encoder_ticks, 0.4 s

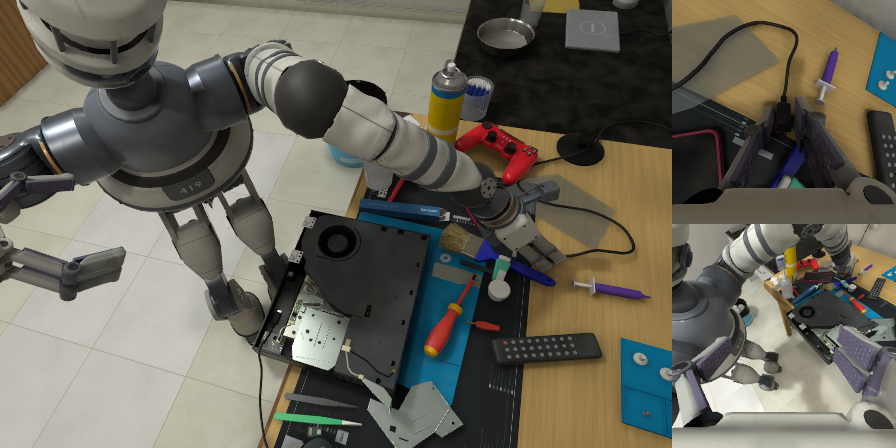R joints 126 50 120 102 146 84 -25, 312 -80 1086, -25 77 -58, 97 19 -16, 120. L joints 144 -7 -43 100 104 -11 145, 500 512 786, 38 54 -75, 92 -34 22, 27. Torso joints 371. Camera 687 77 1440, -54 18 -82, 45 89 -10
3479,2620,3416,3211,3713,3007,1760,120,3682,1963,1555,3181,3232,1920,3700,27,371

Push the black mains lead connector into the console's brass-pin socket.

3479,2618,3416,3209,3712,3008,1760,120,3671,1965,1553,3174,3245,1918,3693,26,371
